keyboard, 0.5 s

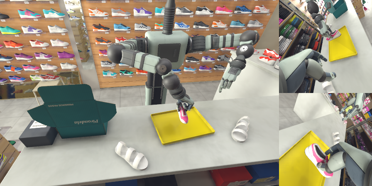R 221 477 500, -5 100 -1, 100 5 7, 13, tips 13 20 104, 12 56 105, 6 36 55, -8 34 50. L 437 400 581, 0 100 0, 69 0 72, 27, tips 12 -12 104, 13 -67 105, 5 -37 62, -9 -34 55. Base. Camera 586, 0 59 81, 100 1 0

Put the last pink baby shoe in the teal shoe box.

R> a86 r38 w13 e14 x13 middle 0 1 -2 ring 0 1 -2 L> x1
